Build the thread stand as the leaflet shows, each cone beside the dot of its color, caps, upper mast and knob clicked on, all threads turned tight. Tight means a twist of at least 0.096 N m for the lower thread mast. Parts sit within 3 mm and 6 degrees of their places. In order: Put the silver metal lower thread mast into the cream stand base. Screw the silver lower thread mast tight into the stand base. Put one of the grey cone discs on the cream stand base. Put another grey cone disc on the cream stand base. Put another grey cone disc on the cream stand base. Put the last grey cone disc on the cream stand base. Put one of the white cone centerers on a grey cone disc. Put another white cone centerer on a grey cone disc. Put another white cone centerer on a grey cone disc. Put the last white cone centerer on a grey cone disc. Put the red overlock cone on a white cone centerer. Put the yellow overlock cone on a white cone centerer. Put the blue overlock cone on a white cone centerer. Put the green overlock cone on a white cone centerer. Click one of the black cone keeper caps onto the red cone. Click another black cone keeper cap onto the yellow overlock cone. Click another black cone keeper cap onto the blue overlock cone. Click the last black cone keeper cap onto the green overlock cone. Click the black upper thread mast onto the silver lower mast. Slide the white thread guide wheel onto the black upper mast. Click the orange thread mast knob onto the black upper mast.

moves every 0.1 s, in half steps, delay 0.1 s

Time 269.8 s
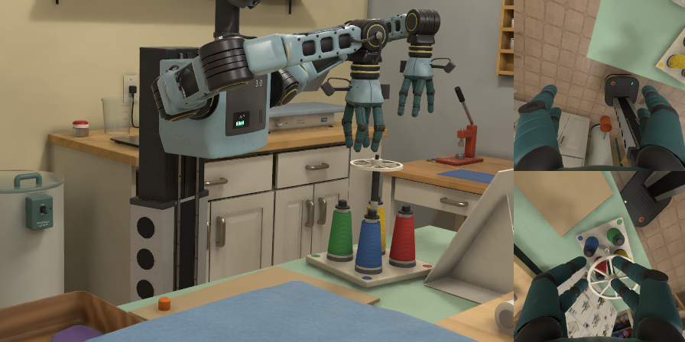C511 R553557649502600500478500598034t519475631i519525631m481525631r481475631e481518622 L603550753500600500451500413112t519566631i519434631m481434631r481566631e564509818

R343506391500494503500
R342506390500494503500
R342506390499494504500
R342506390
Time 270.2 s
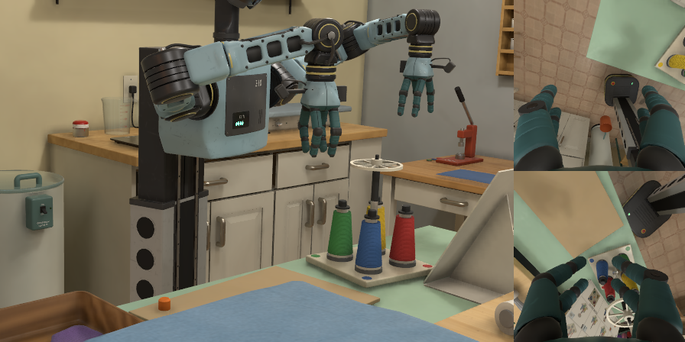C511 R529558632502600500475500597034t519475631i519525631m481525631r481475631e456525615 L603550753500600500451500413112t519566631i519434631m481434631r481566631e565509818

R342506390499496504500
R349506396499496504500
R369506410
R389504424500496503500
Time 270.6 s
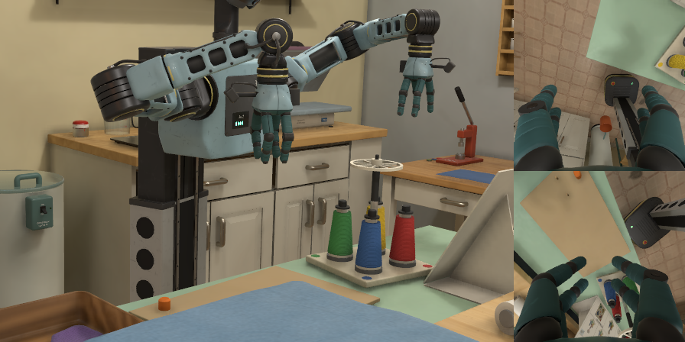C511 R505559615502600500472500596034t519475631i519525631m481525631r481475631e434533617 L602550753500600500451500413112t519566631i519434631m481434631r481566631e565509818

R402504433500496503500
R394504427e435512534 Le500500500
R376504414497496503500e430506543
R369522410497496503500e427502549
